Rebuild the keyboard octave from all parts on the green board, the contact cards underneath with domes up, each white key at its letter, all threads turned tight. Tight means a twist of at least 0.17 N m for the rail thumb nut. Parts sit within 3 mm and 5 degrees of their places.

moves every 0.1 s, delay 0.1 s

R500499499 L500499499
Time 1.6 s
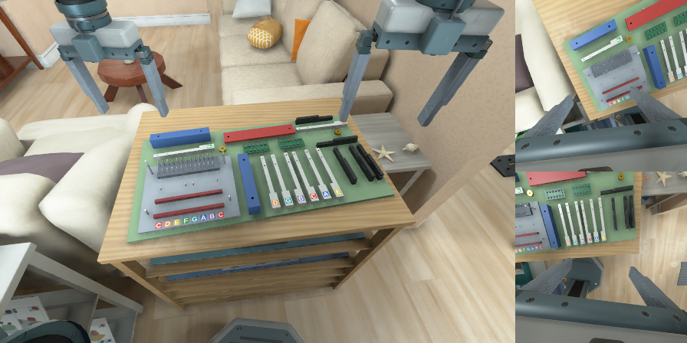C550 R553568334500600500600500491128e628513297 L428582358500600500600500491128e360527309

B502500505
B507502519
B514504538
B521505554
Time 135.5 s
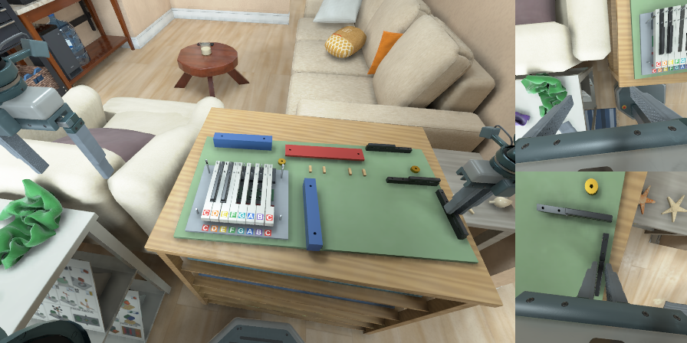C550 R629641329500600500600500491018e661547254 L405592324500600500600500491128e337541276

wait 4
R499499499
R498499500
hold
hold
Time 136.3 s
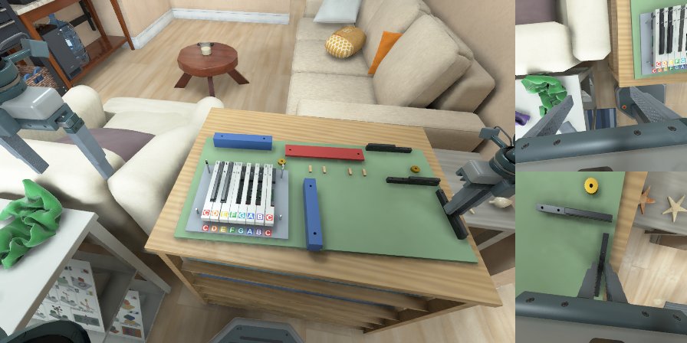C550 R629641329500600500600500491018e661548254 L405592324500600500600500491128e337541276

hold
R500499499
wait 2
R500499499500501500482
hold
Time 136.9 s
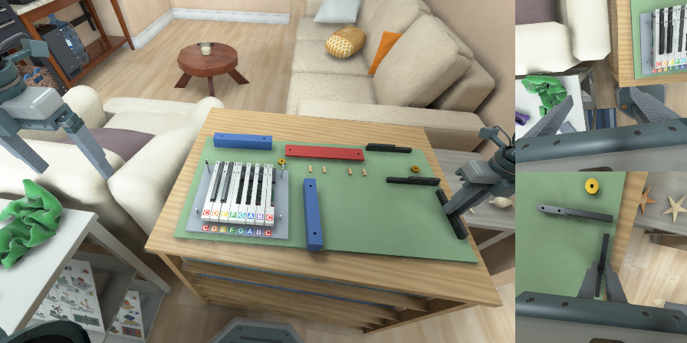C550 R629641329500600500600500491018e661548255 L405592324500600500600500491128e337541276

hold
hold
R499495499
R499487499
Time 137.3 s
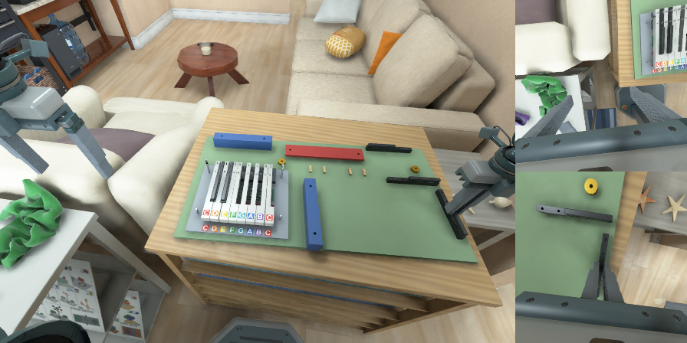C550 R629641329500600500600500490010e661548255 L405592324500600500600500491128e337541276

R495473500
R486457501
R472448503e496480509
R456447505
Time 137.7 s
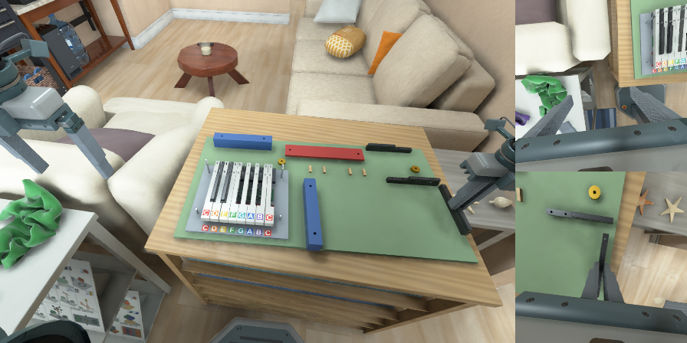C550 R627633330500600501600500490010e661546254 L405592324500600500600500491128e337541276

R441457508
R432473509
R427486510499499500500
R424495510e473481558
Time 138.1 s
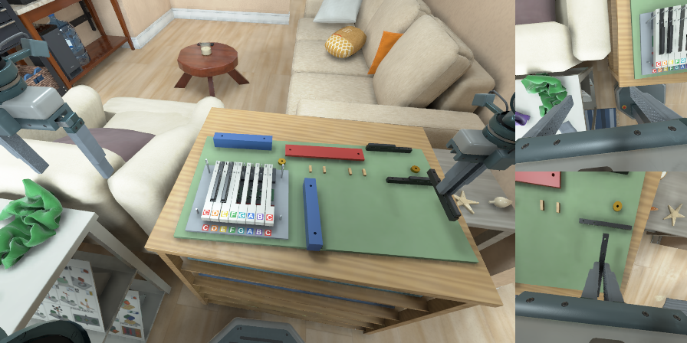C550 R610621332501600500599499490010e658539261 L405592324500600500600500491128e337541276

R423498510e469483560
R423499511e464482561
R423499510500500501500
R424500510
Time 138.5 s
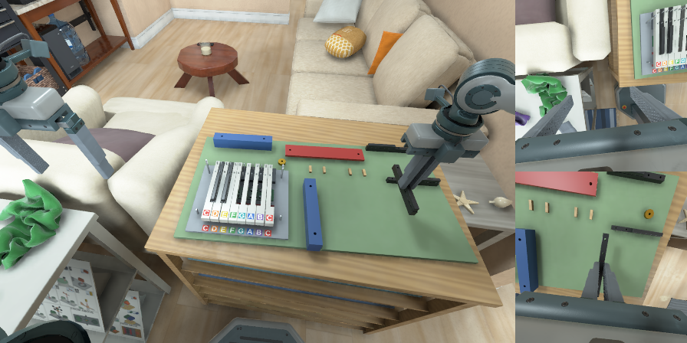C550 R587620336501600500600499491010e650534279 L405593324500600500600500491128e337541276

R424500510
R424500510e449491558
R424499510e445491556
R424499510499500501500e442492553
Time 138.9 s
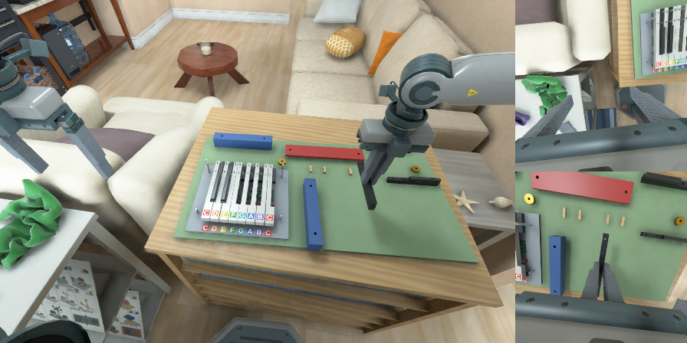C550 R564620339501600499600499491010e636530297 L405592324500600500600500491128e337541276

R423499511e440495550
R424500511e437497547
R424500510e435498543
R424500510e434499539
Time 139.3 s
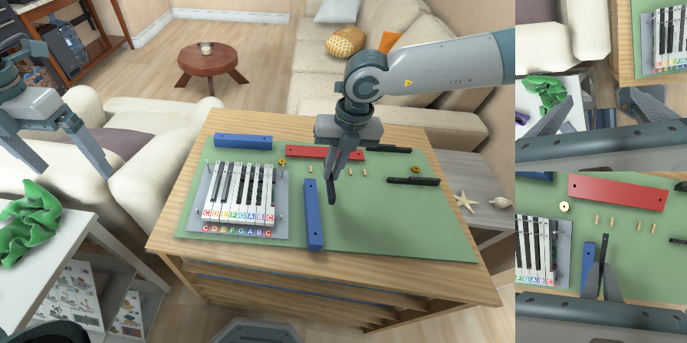C550 R541621343501600498600499490010e618528312 L405593324500600500600500491128e338541276

R424499510
R424499510
R424499510
R424500510e430505524
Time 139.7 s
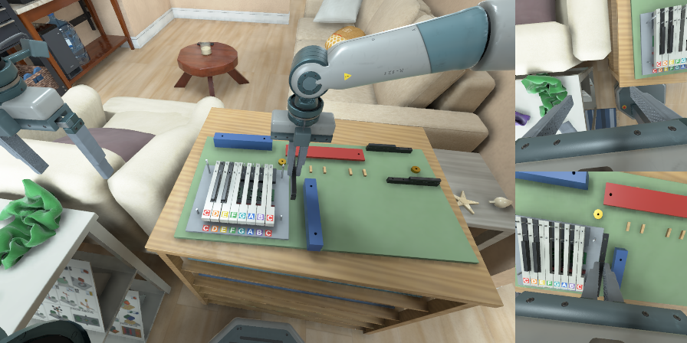C550 R518620347501600498600499490010e598527324 L406593324500600500600500491128e338541276

R426502510500500501500e428508521
R430508510e431511517
R440513508
R455515506
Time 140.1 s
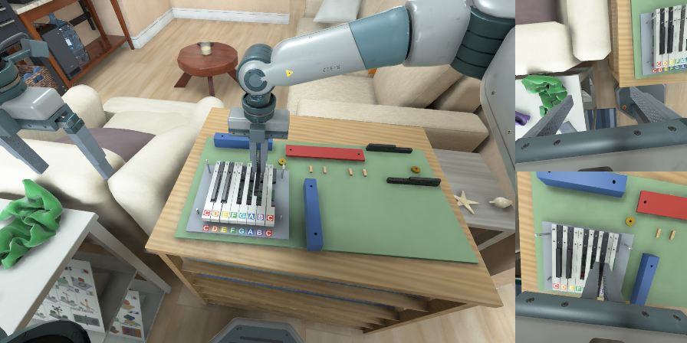C550 R496622350501600497600499490010e577529331 L406593324500600500600500491128e338541276

R471513504
R485510501
R494507500
R498504499
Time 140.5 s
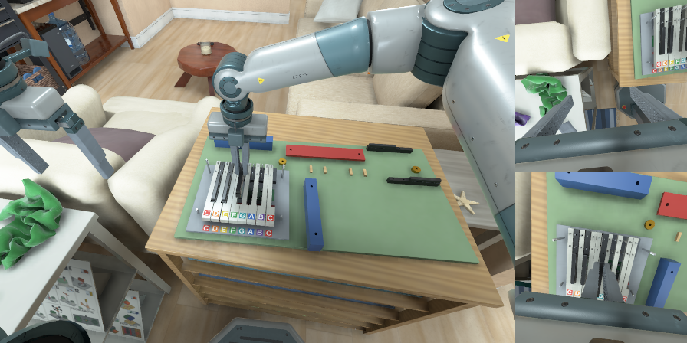C550 R486626352500600498600500491010e565533333 L406592324500600500600500491128e338541276

R500503499
R501503499
R501503499
R502503499
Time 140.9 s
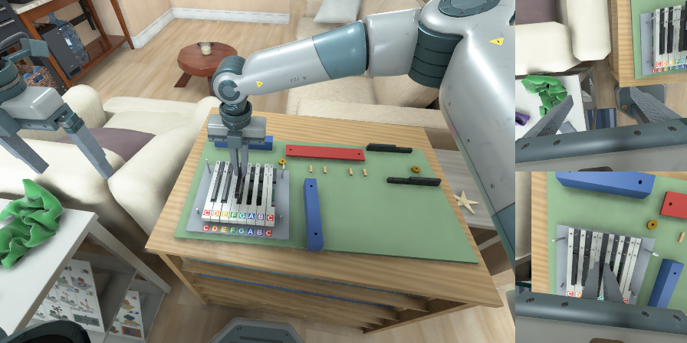C550 R486627352500600498600500491010e565534333 L406592324500600500600500491128e338541276

R501502499
R501502499
R501502499
hold
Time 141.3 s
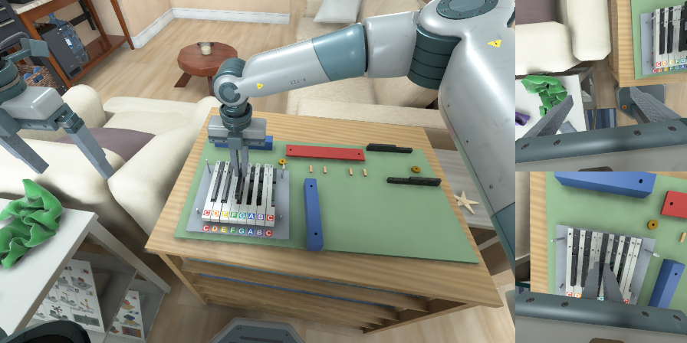C550 R486628352500600498600500491010e565535334 L406592324500600500600500491128e338541276

hold
R501500499
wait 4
R502499499
hold
hold
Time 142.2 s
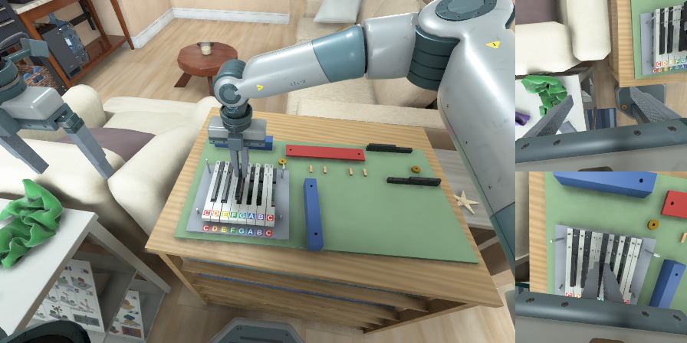C550 R486629352500600498600500491010e565535334 L406592324500600500600500491128e338541276

hold
R501499498
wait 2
R501498498
R501498498499499500500
R501499498
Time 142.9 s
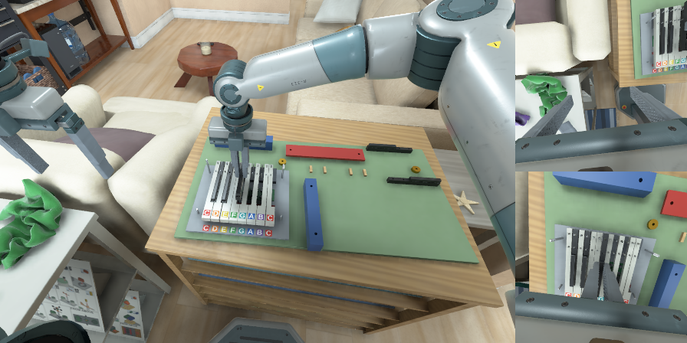C550 R486629352500600498600500491010e565535334 L406592324500600500600500491128e338541276

R501500498
R501502498
R501504498
R501507499
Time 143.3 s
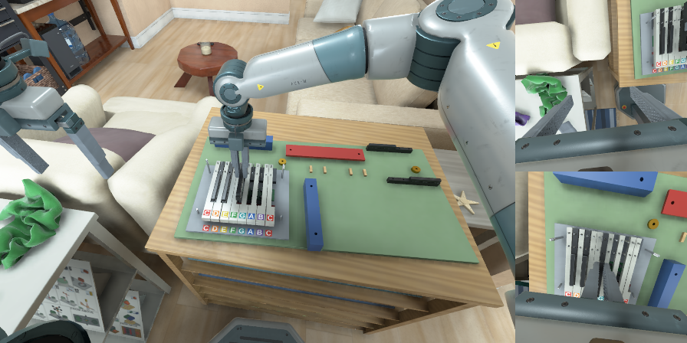C550 R486629351500600497600500491010e565536334 L406592324500600500600500491128e338541276

R501509499
R501510499
R501511499501500500500
R501512498502500500500
